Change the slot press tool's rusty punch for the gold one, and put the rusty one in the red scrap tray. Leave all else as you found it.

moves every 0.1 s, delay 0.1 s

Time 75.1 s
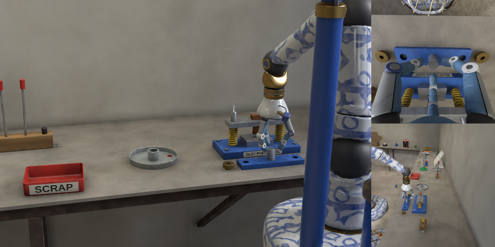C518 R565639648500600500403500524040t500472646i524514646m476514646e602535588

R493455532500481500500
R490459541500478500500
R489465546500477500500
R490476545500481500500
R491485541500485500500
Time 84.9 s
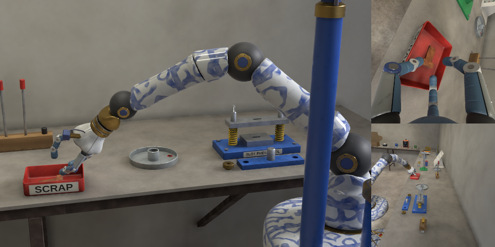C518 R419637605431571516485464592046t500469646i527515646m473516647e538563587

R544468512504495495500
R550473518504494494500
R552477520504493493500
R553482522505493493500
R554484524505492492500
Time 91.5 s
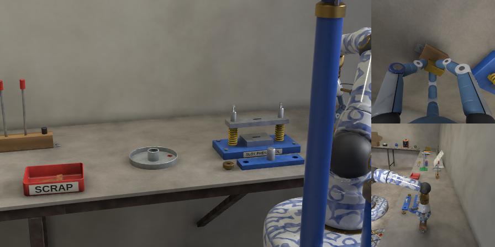C518 R621640704500600500403500476019t500478645i514507646m486507646e630564624

R499485499
R499472499
R499460499
R492455496
R482456493i480493489m519493489
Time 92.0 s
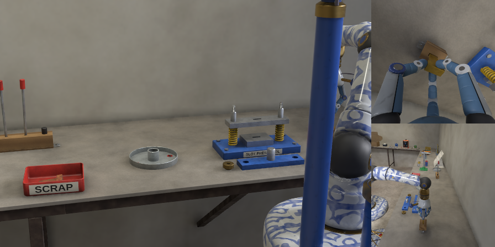C518 R621629704500600500403500476019t500478645i514507646m486507646e628562623

R469458488
R460461483
R454465480
R451469479e482485488
R449474478e483487489
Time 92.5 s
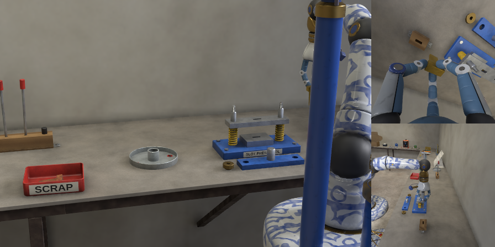C518 R604607697500600500403500476019t500479645i514507646m486507646e619553617

R448479478m520493489
R446484478500499500500
R445490477
R447501477
R452513479
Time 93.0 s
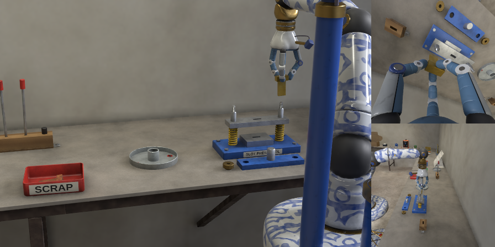C518 R575597684501600500403501475019t500479645i514507646m486507646e608546611

R464526485i479493488m520494489
R477533491
R489529495
R496518498
R500508500500500501500
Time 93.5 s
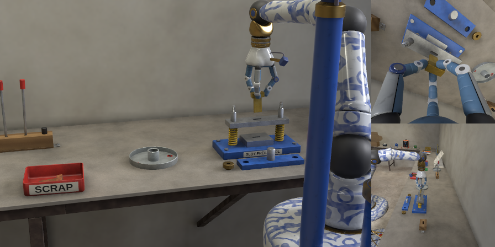C518 R558610677501600500403501475019t500479645i514508646m486508646e604545610

hold
Rt500509496i480494489m521494489
R500499499
hold
hold
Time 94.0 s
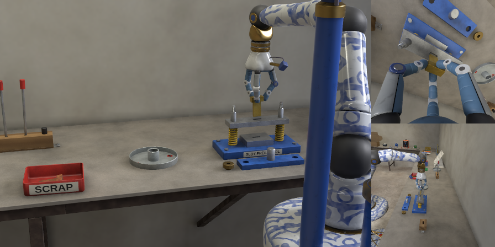C518 R558612677500600500403500475019t500479645i514508646m486508646e604545610

R501500500499500502500i479493488m521494489
R503502500499500503500
R504504500499500503500
R503504500499500503500
R501504500
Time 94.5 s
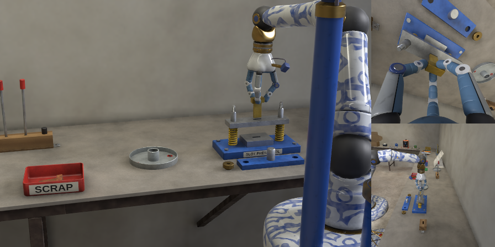C518 R559613677497600499403497475019t500479645i514508646m486508646e606545610

R500505500
R500504500
hold
Rt500508497i478494488m521495489
hold
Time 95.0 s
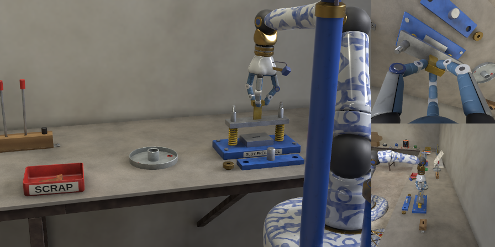C518 R559616677495600498403495475019t500479645i514508646m486508646e607545610

hold
R500502499
R500506499
R500511500e504503504
R500515500500500499500
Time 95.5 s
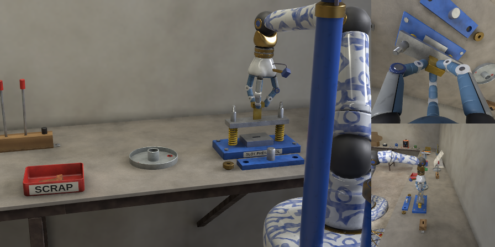C518 R559617677495600498403495475019t500479645i514508646m486508646e607545610

R500518500
R500517500
R500513500
R500508500501500499500t500505498i484494492m516495492
R500504499t500502500i494499498m506499498
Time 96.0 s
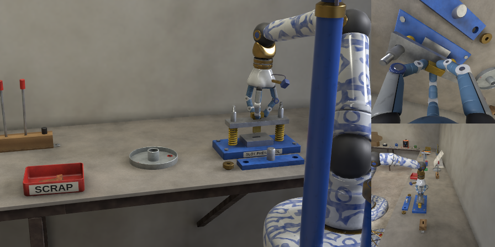C518 R559626677496600498403496475019t500479645i514508646m486508646e608547612

Rt500499500i500501500m499500500
Rt500499500i501501500m499501500
Rt500498500i501501500m499501500
Rt500497500i502501500m499501500
Ri502501500
Ri502501499m499502499
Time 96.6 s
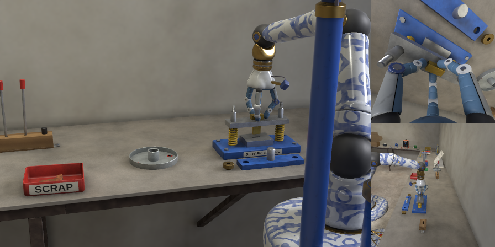C518 R559626677497600499403497475025t500476646i516510647m483509647e607547612

Ri501501500
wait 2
R500494500m500499500
R500487499500501500500
R501480494500504500500i503502500m497501501
R503479487500508500500t500498501i505503500m495503501
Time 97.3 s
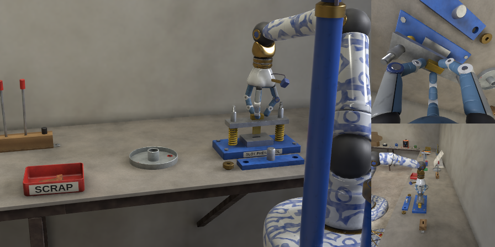C518 R559624677497600499403497475028t500475646i518511646m482510646e607546611

R506490474500512499500i505502500
R508505462499516499500
R509519455499520499500i502501500
R509529454499523498500
R508533459500521498500
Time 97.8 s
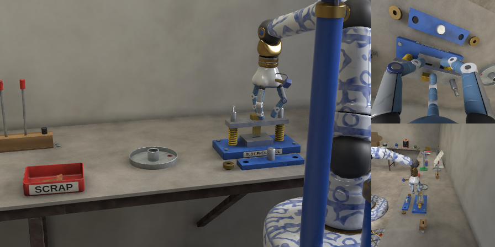C518 R562623661498600500400498500036t500473647i523513646m477513647e605538595

R507531467500516499500
R505523480499510499500
R502516490499506500500
R500508496
R500502499
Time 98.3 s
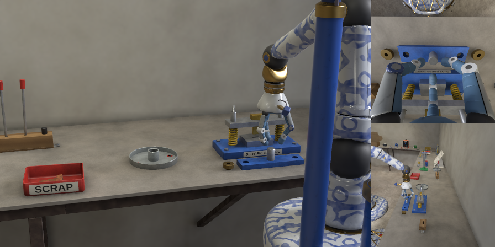C518 R565637647500600500404500527037t500473647i523514646m477513647e601535585

hold
hold
R500503500
R500508500
R500515501500501500500
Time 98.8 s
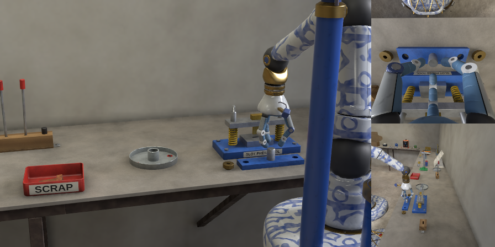C518 R565638646500600500404500527037t500473647i523514646m477513647e601535586

R500519501
R500517500
R500511500t500503500i498498500m503499500
R500505500t500505500i496497500m505497500
Rt500505500
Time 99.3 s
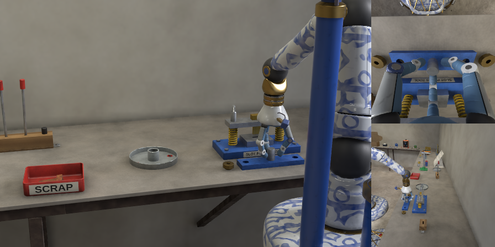C518 R565646647500600500404500528036t500474647i523513646m477513647e603536591

Rt500505500i496498500m505497500
Rt500505500i496498500m505497500
Rt500505500i496498500m505497500
Rt500500499i496498500m505497500
Rt500499499i496497500m500500499
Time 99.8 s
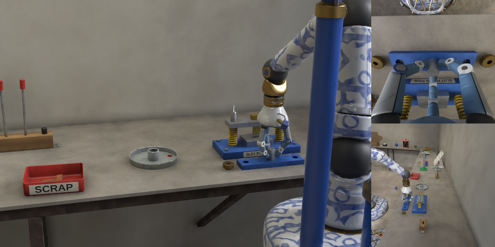C518 R565646647500600500404500528023t500481647i517510647m484509647e603536592

Rt500509497i491495496m510494495
Rt500523489i476486484m526485482
Rt500527485i470483477m532482476
R500500500
Rt500525486
R500499500m530481477
R500495500
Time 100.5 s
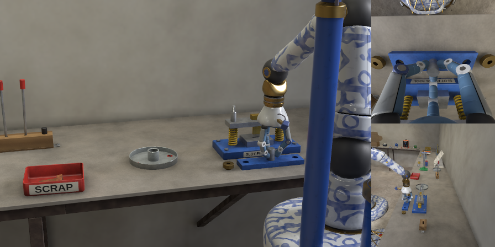C518 R565647647500600500404500528018t500483646i515509646m486509646e603537592

R500489500
R500477500t500527483i468482474m533479472
R500465500t500530480i465480469m536478467
R499451502t500533478i463478465m539476463
R498445506
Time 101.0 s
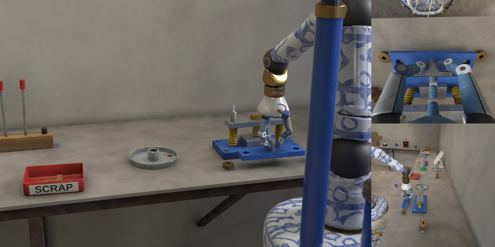C518 R565637647500600500404500528018t500483646i515509646m486509646e601535586

R497445512
R496449519
R494453526e510505522
R493457532e513508534
R492465538e510513542
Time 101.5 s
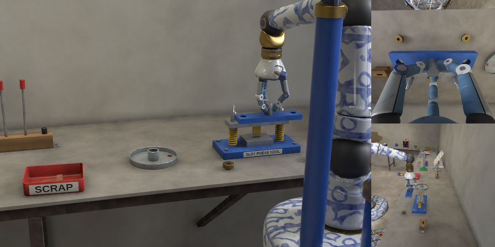C518 R563611656500600500404500528017t500483646i515508646m486509646e601534584

R490473540500499500500
R490483538
R492492532
R495499521
R497501511
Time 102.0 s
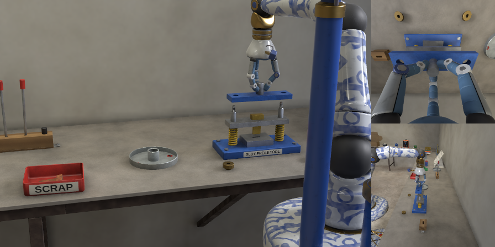C518 R558603675500600499404501527017t500483646i515508646m486509646e603543606

R499502503
hold
R501496499501500500500
R501495499i462479465m538475463
R500496499
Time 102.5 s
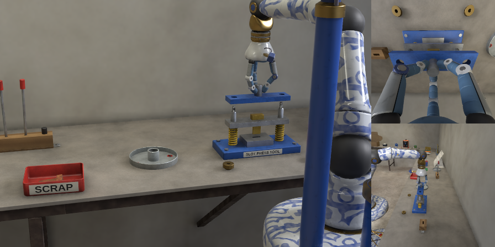C518 R558605677500600500404500527017t500483646i515508646m486509646e603545609

R500499498
R500502498500500499500
R500506498
R499509499
R500510499
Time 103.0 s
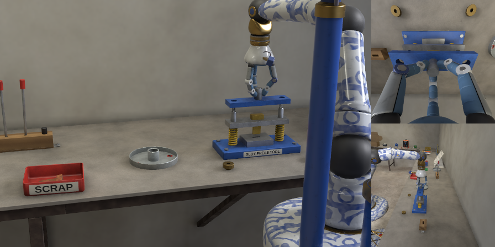C518 R558608677501600500404501527017t500483646i514509646m486509646e603545609

R500509499
R501508499
R500507499
R500506499
R500507499t500526485i469482476m531479475
